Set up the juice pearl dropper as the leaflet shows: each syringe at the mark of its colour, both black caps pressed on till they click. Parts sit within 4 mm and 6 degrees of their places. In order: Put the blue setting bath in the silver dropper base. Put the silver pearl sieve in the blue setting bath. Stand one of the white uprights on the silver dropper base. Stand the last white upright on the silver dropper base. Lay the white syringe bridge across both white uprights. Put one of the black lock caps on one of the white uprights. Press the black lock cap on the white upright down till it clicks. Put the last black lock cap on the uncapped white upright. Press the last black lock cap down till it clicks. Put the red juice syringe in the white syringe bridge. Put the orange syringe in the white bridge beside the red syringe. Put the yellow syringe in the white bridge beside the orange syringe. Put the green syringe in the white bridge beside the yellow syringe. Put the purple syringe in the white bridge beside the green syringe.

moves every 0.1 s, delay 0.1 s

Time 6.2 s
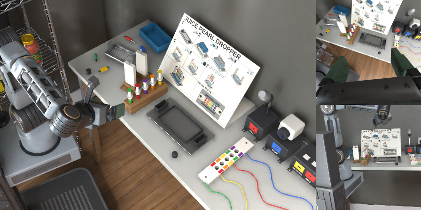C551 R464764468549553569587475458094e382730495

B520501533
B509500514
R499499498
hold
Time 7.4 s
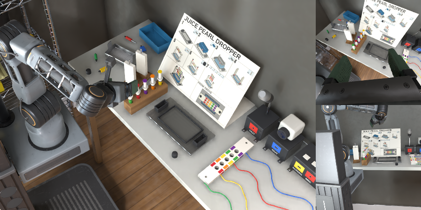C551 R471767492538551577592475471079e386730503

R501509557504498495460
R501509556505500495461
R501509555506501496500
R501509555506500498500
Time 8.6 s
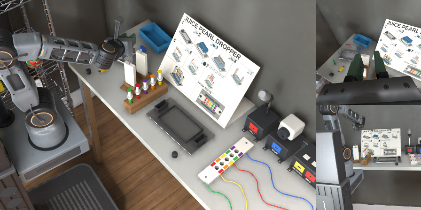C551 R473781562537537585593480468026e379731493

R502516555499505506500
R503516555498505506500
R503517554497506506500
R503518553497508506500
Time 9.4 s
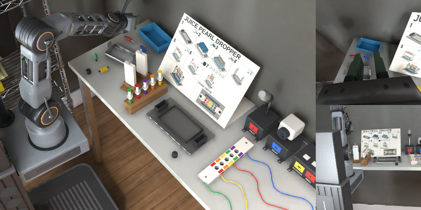C551 R475795607546550573587493451026e404731510

R505523551495512505500
R506524550496513505500
R506525549497514505500
R506528547497514506500
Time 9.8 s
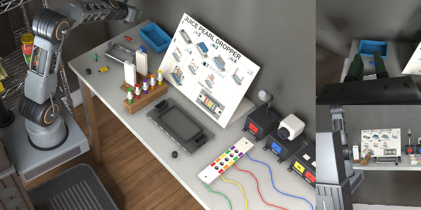C551 R477805628553558561577496436026e412739529

R506531546497513505500
R507535545498511505500
R508537542499510504500
R509541536500507503500
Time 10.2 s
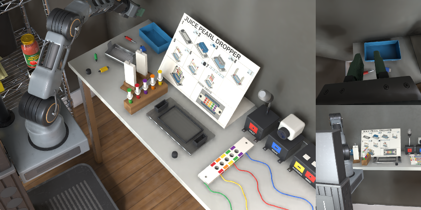C551 R480819647558565549565499424026e417754549

R509543530500505502500
R508539520500503501500
R507530511500502501500
R504516504500501500500
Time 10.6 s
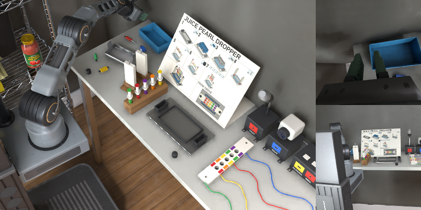C551 R483835658560567544560500420026e421774562

R503506501
R501501500
hold
R500502500
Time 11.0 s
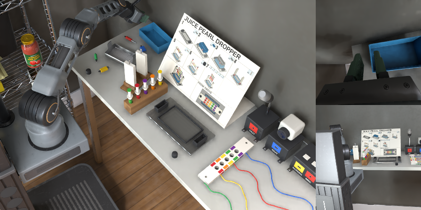C551 R484838659560567544559500419026e421778564

R502509501
R503518502
R504524502
R504527502
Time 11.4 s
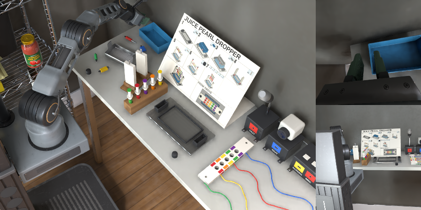C551 R485843660560567544559500419026e422780565

R505526502
R506523504
R505519504
R504516503
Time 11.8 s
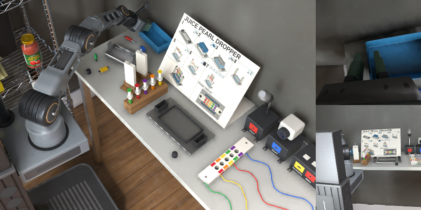C551 R487853661560567544559500419026e424789567

R502509502
R501503500
hold
hold
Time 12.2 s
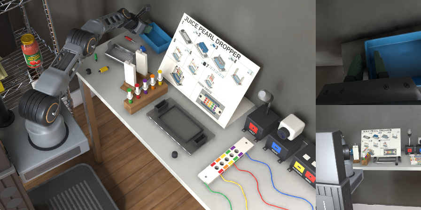C551 R488857662560567544559500419026e424794568

R500500500500500500474
hold
hold
hold
hold
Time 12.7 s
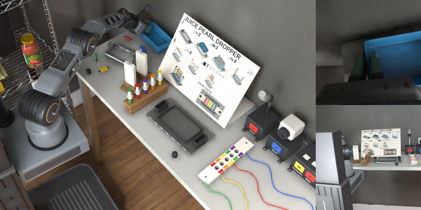C551 R488857662560567544559500419010e424793568

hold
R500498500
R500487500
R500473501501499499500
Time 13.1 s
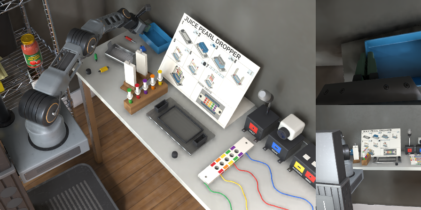C551 R488856662560567544559500419003e424793568

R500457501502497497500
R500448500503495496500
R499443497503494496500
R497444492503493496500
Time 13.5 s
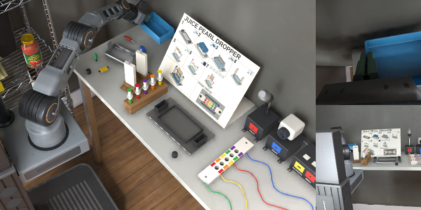C551 R488838662560563549563500422003e424783565

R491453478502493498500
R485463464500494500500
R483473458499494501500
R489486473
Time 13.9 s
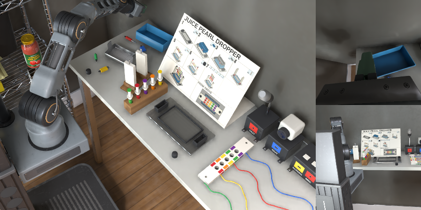C551 R483819651556560556570500429000e420762554

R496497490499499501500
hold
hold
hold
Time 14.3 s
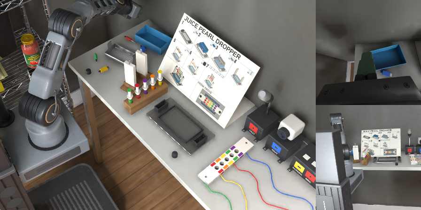C551 R481817646555562557572500431000e418754548

R498509504499499500526
R495520509499498501500
R493532512498496502500
R493539511497495503500
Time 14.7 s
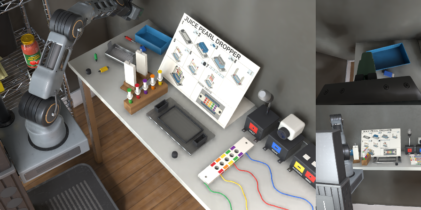C551 R480822649553563557573500432000e419756550

R495543507497495503500
R497541503497495503500
R499534501498496502500
R500524500499498501500
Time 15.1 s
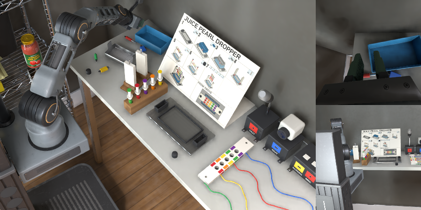C551 R478840651546567558578500437026e421764556

R500513499
hold
hold
hold
hold
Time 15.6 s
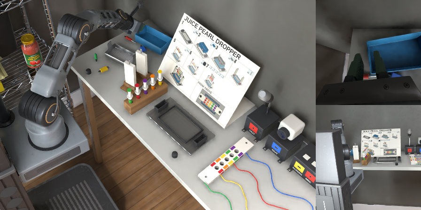C551 R478845651545568558579500438026e422767558

R501508504
R503516507
R504522508
R504520507
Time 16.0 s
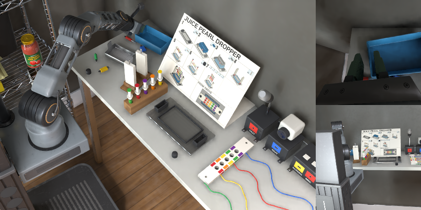C551 R479849653545568558579500438026e423771559

R504518505
R504515504
R502508502
hold
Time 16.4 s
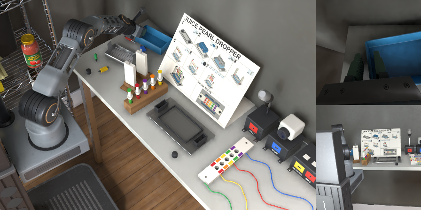C551 R480856655545568558579500438026e425777562

R500500500
hold
R500500500500500500474
hold
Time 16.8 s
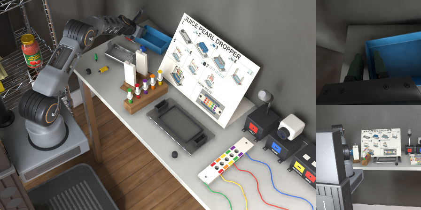C551 R480856655545568558579500438026e425778562

hold
hold
hold
hold
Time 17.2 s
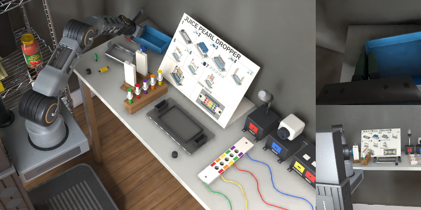C551 R480856655545568558579500438003e425778562

R500499500
R500493500
R500486500
R500481499
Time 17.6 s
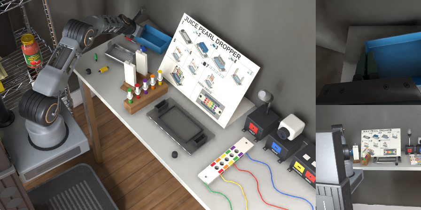C551 R480854656545568558579500438003e425778562

R500480499
R500480500
R500484500
R500490500
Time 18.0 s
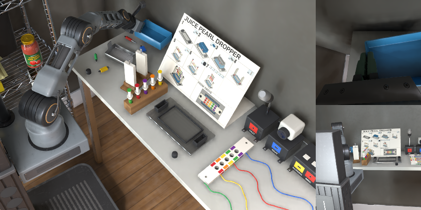C551 R480847655545568558579501438003e424773560

R500496500499500499500
hold
hold
R501487501501499499500
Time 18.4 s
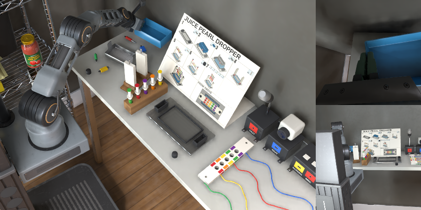C551 R480845655546568557579499438003e423772560

R501473500503498498500
R499459498505498496500
R497453493505497496500
R493454480503497497500
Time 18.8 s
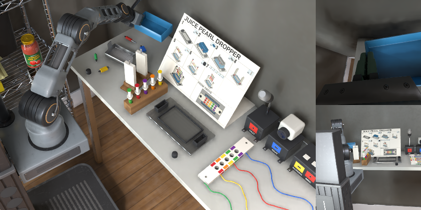C551 R480833655546563562580500440003e422766557

R489461466502497498500
R485469457501497499500
R484475453500497500500
R485479450500497500500
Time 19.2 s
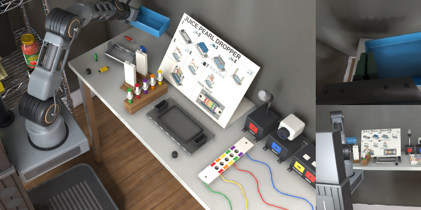C551 R475817641545560566583500444003e417750544

R487481448500497499500
R489484447500498499500
R491487447501499499500
R495490446
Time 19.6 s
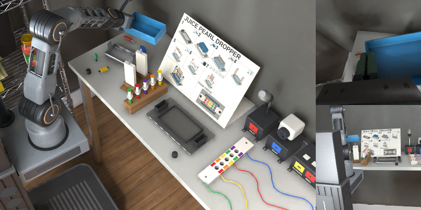C551 R470809619543560568585500447003e410737526

R498492445501501499500
R503495445501503499500
R507497444501504499500
R512500444501505499500
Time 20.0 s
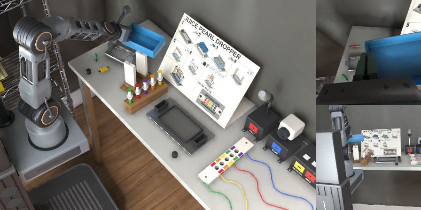C551 R469806596545558569584500445003e402731509

R516503445501507499500
R520506447500508499500
R524508449500509500500
R528512450499509500500
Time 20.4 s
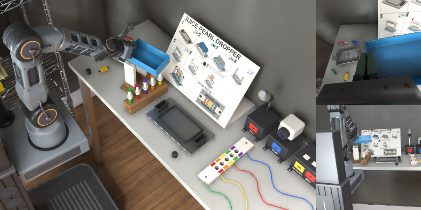C551 R476807574551556565579500438003e396730500

R530514451499509501500
R531517454498508501500
R533519456498507501500
R535521459498507501500
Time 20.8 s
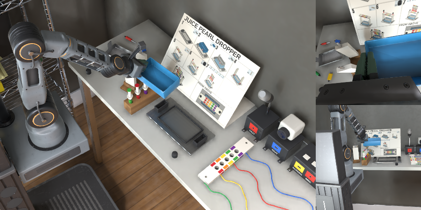C551 R488814554558558558571500429003e399730500

R536524461498506502500
R536527463498505502500
R534531466497504502500
R529537471496502503500
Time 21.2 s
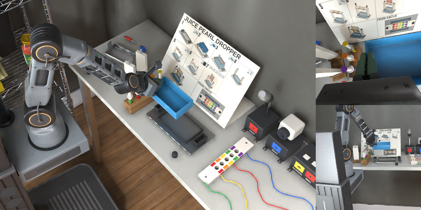C551 R503824538560561552565501424003e413732502

R522541478496501504500
R512538487496499504500
R504531495496498503500
R500517499497498502500
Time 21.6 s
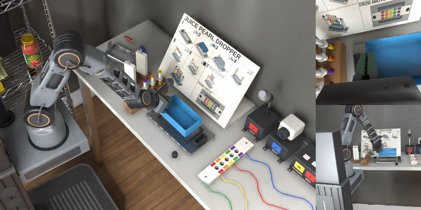C551 R510840530556567549566500425003e430739501

R499506500
hold
hold
R502505507
